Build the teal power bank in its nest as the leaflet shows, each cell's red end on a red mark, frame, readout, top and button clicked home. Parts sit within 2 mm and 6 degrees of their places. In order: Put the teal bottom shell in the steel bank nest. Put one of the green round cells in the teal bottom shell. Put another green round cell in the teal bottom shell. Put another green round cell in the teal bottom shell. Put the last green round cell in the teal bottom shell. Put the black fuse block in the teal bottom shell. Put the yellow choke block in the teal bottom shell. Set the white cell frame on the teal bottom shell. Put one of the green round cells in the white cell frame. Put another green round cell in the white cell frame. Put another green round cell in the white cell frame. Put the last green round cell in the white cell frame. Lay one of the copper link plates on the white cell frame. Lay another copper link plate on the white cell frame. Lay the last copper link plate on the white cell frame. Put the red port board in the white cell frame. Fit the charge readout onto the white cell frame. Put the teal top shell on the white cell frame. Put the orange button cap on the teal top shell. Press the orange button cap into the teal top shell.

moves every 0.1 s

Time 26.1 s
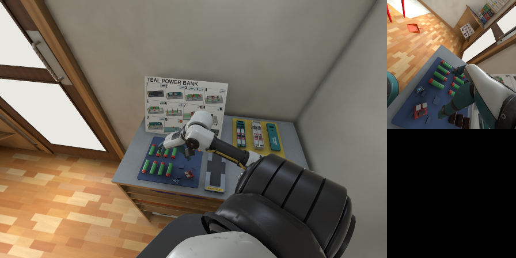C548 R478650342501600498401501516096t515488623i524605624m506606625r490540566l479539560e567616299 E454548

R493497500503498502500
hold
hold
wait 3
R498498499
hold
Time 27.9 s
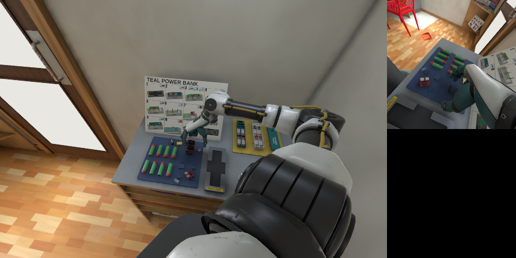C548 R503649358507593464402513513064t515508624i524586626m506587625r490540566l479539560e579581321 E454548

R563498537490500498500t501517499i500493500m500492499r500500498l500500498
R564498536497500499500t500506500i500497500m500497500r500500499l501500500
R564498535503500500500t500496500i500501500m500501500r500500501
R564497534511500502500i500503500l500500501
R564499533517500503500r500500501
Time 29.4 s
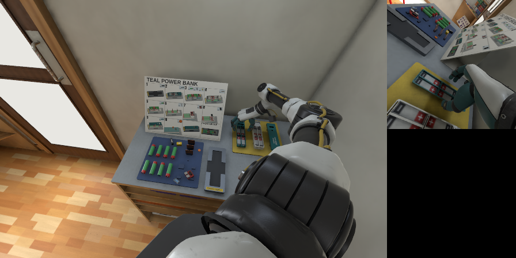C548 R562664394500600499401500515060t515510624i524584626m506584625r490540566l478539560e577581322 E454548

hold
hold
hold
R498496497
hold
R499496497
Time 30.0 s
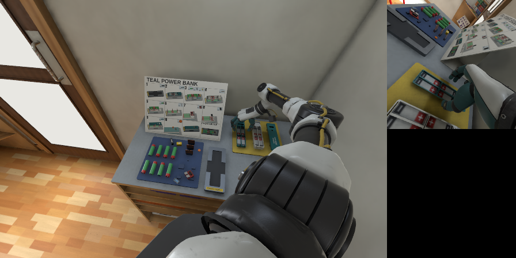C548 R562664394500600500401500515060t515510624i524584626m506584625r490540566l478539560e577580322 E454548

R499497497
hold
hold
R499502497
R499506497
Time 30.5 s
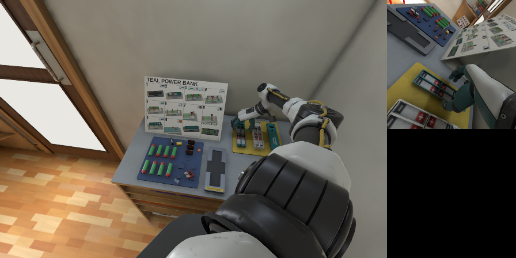C548 R562665393500600499401500515060t515510624i524584626m506584625r490540566l478539560e577581322 E454548

R499509496
R499507497
R499507497501499499500
R499505497
R499504497
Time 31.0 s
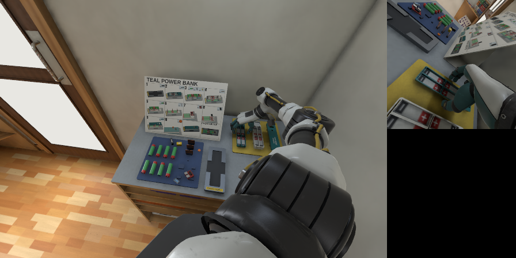C548 R562670393500600500401500514060t515510624i524584626m506584625r490540566l478539560e575585322 E454548

R499503497
hold
R498499498
hold
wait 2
Rt500506500i500496500m500495500
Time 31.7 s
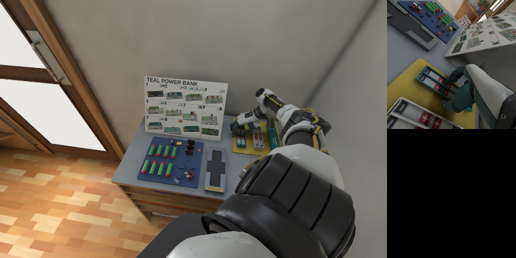C548 R562671393500600500401500514060t515510624i524584626m506584625r490540566l478539560e573587322 E454548

hold
Ri500495500m500495500
Rt500504500i500495500m500495500
Rt500504500i500495500m500495500
Ri500495500m500495500
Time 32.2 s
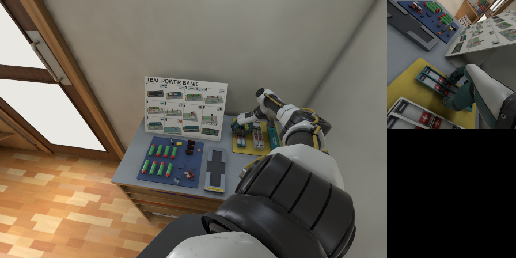C548 R562671393500600500401500514045t515517624i524577626m506577625r490540566l478539560e573587322 E454548

Rt500504500i500494500m500495500
Rt500503500i500498500m500499500
Rt500512498i500495499m500496499r500500498l501500498
Rt501520496i499492498m500493497r500500497
R498490497t502522495i499490498m500490497l501501497
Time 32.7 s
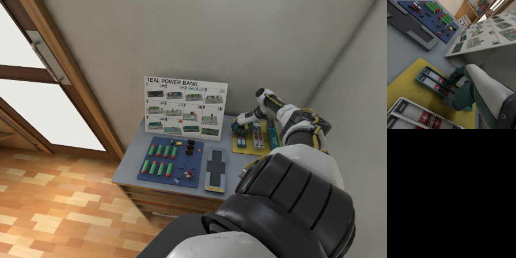C548 R562671393500600500401500514041t515519624i524575625m506575625r490540564l479539558e573587322 E454548

R495477495t502522495i499488498m500488497r500500497
R487471489501498500500r500500497l501500497
R476478481500496500500l500500498
R469487475500495501500t502522495r500500497l500500498
R470494476500495501500l500500498
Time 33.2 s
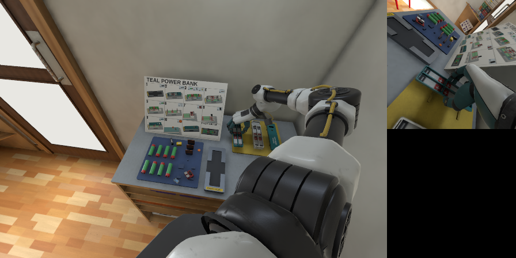C548 R553662386500600501400500509041t515519624i524574626m507574625r490540560l479540554e581568323 E454548

R475498480500495500500
R484499486r500501497l500501498
R493498493
hold
Rr500501499l500501499
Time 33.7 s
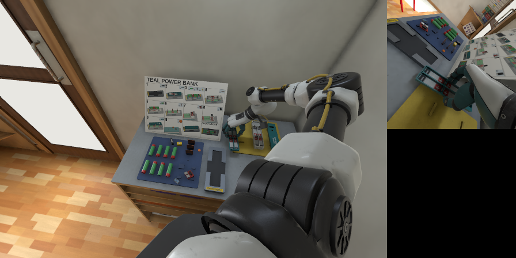C548 R548663382500600501400500506041t515519624i524574626m507574625r490541557l478541552e580561326 E454548

R500497497
hold
Rr499501499
B500503498
B500512489
B500525476
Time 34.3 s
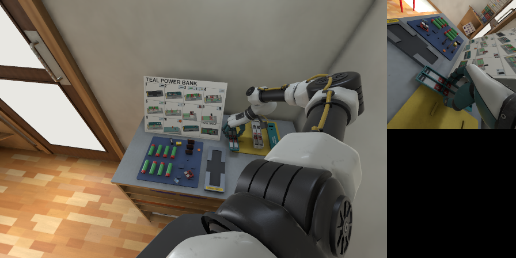C548 R547664382500600500400500506041t515519624i524574626m507574625r490542556l478542551e578560324 E454548

B500538464
B501550454
B501558446
R499493494500500500500 B502561443
R501494496 B502561443
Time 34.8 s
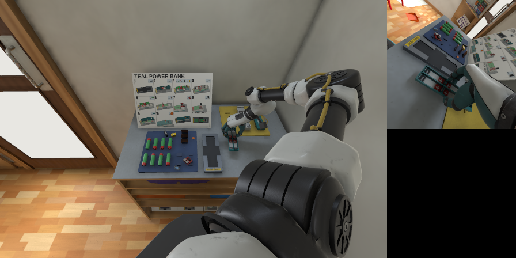C548 R547663382500600501400500505041t515519624i524574626m507574625r489542556l478542551e578560322 E454548

B502558445
R500499501 B501552451
R499500501 B501542460
Rt503522495r500501500 B500530472
B500515485
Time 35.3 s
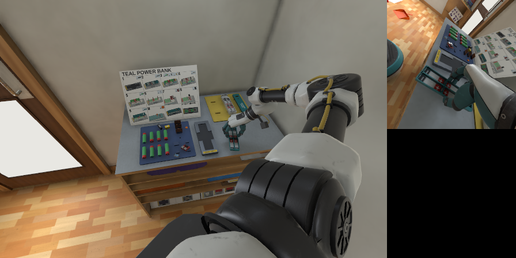C548 R549662383500600500400500505041t516519624i524574626m507574625r489542556l478542551e581562327 E454548

hold
hold
R500500502
hold
hold
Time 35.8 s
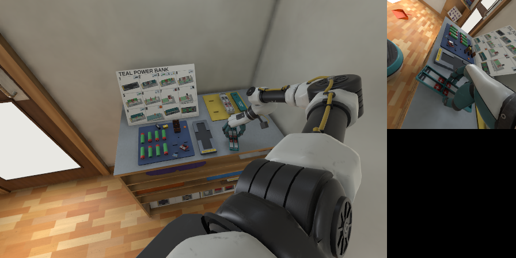C548 R548664382500600500400500506041t517519624i524574626m507574625r490543556l478542551e579561324 E454548

hold
hold
hold
hold
hold
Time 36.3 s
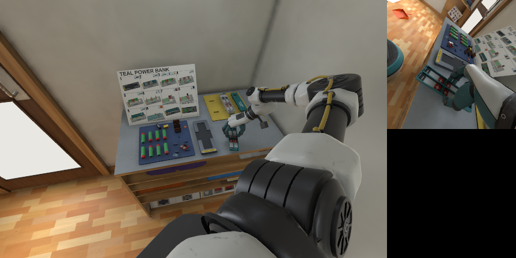C548 R548663382500600500400500506041t517519624i524574626m507574625r490543556l478542551e580561325 E454548

R498497499
R493495505500498500500
R488494512500497500500
R481495517500495500500
R473497518500494500500
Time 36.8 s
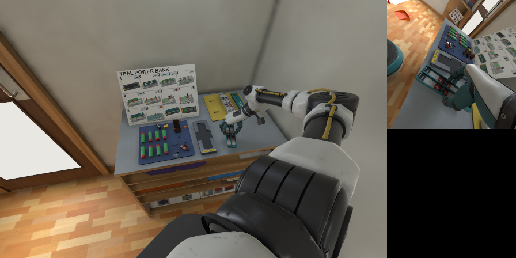C548 R545662386500600500400500503041t517519624i524574626m507574625r490543556l478542551e581573322 E454548

R466499517501493499500
R457499508501491499500
R449498497501490499500
R446498492501489500500
R450500493501490500500
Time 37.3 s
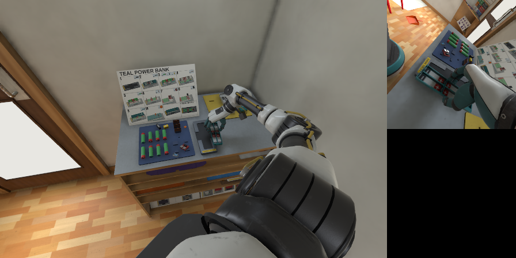C548 R523662390500600500401500486041t517519624i524574626m507574625r490543556l478542551e569593322 E454548

R462507496500493500500t500522495
R477513498500496500500
R490512499500498500500
hold
hold
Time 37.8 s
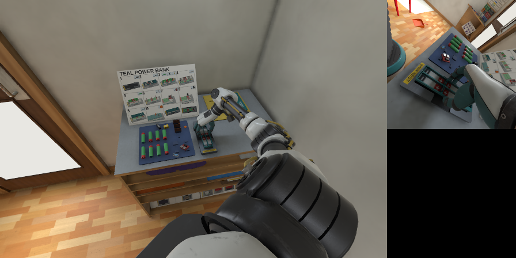C548 R512667389500600500402500479041t516519624i524574626m507574625r490543556l478542551e558602323 E454548

hold
hold
hold
R501499499
hold
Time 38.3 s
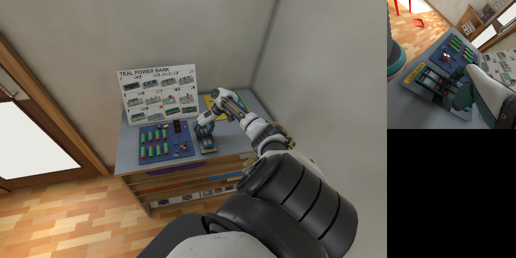C548 R512667389500600500402500479041t516519624i524574626m507574625r490543556l478542551e558602323 E454548

hold
hold
R499498499501500495500
R498499499502500491500
R497499499502500491500
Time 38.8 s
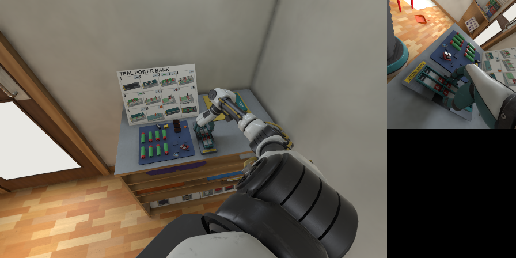C548 R512667389506600501402506479041t516519624i524574626m507574625r490543556l478542551e556603322 E454548

R498499499501500495500
R499501498500500498500
R500503498
R500502500
R499500502501500500500t502522495
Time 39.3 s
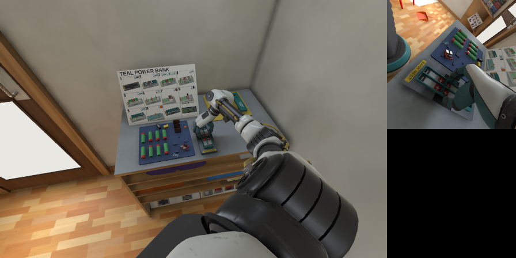C548 R512669390511599502403511479041t516519624i524574626m507574625r490543556l478542551e554605322 E454548

R499499501
R499500499502500500500
R498500498502500501500
R498500498501500502500
R499500498499500506500
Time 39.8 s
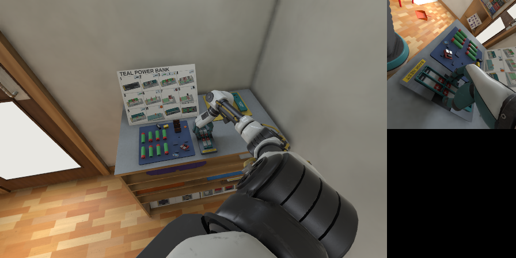C548 R512670390509600504403509479041t516518624i524574626m507574625r490543556l478542551e555605322 E454548

R502501499498500509500
R502500499498500508500
R501500499
hold
R500499498
hold
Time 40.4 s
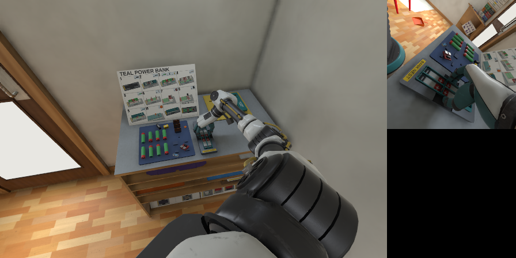C548 R512670390500600502402500479041t516518624i524574626m507574625r490543556l478542551e556604323 E454548

hold
Rt501512498i499494499m500494498
Rt500499500i500499500m500499500
Rt500498500i500502500m500502500
Rt500496500i500505500m500504500
Rt500491500i500511500m500510500r500499502l500499501
Ri500512500m500509500r500500504l500500503
Rt499495500i500512500r500499504l501498505
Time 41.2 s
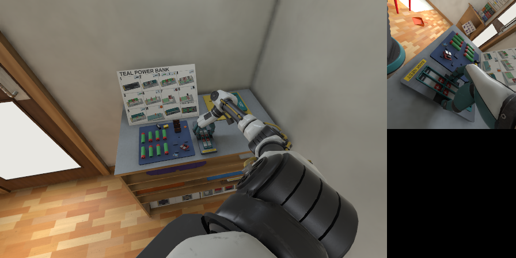C548 R512670390500600501402500479060t516509624i524583626m507583625r490542559l478541553e556604323 E454548

Ri500509499m500502500l501499503
Rt500501500r500497504l501498504
Rt500501500i500499500r500498504
R498493499i500496500m499502500r500499504
R496483498500502500500i500495501l500500502
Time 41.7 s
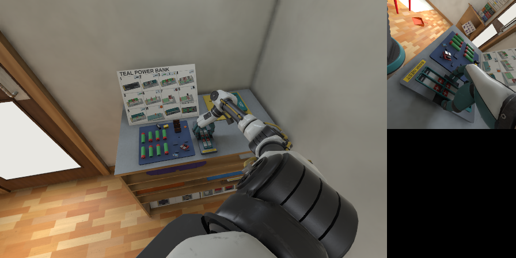C548 R512670389500600501402500479062t515509624i524588625m506584625r490540564l479539558e556604322 E454548

R490478496499506500500m500501500r500500502
R480482492497512499500
R470490488495517500500i500499500
R464495486494521500500
R465499487494520500500m500499500
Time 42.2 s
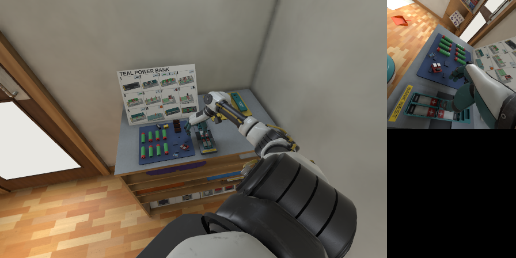C548 R500664385500600494400500504060t515509624i524584626m506585625r490540566l478539559e560604320 E454548

R471501489495517501500
R481501493497511501500
R491500496
hold
hold
hold
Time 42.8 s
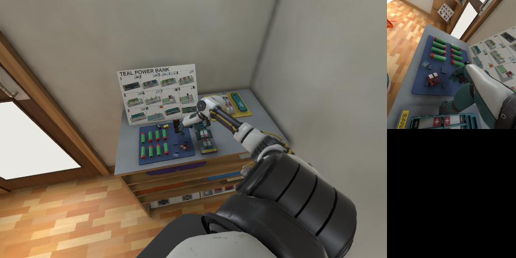C548 R493665383498600491401500517060t515509624i524584626m506584625r490540566l478539559e558609317 E454548

Rt500498500i499504500m499495499
Rt500491501i497511501m499481490
Rt500484500i494517500m499464470
Rt500482499i494517498m500466455
Rt500487498i494510497m501480461
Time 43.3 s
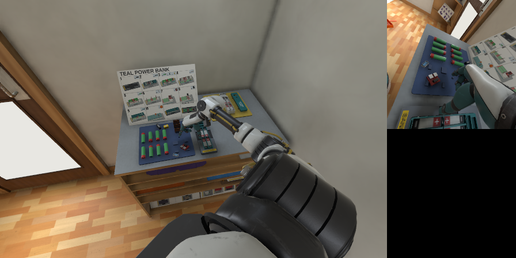C548 R493664383498600491401500517066t515494625i518601625m505549597r490540566l478539559e558609317 E454548

hold
Rm501499492
Rm500500498
R498498498500501500500t500505501i500494501
R491497496499506500500t500511502i500489501
R482496492497511501500i500493501
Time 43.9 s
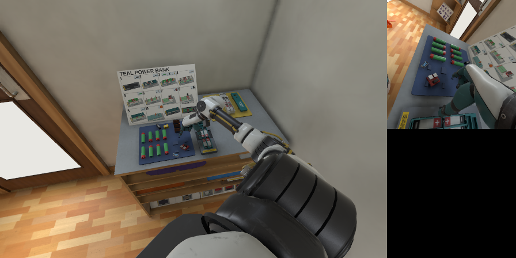C548 R493664382498600491402500518065t515491624i515598626m506544574r490540566l478539559e558609316 E454548

R470497488495518501500t500507501i500499500m500500499r500500499
R461498485494523502500t500502500i500502499m501500500r500501500
R452499482494528503500t500502499i500499499m501500500
R448499481494531505500t500502499i500499499m500500501r500500501
R446499479493533506500t500503500i500498500m499500500
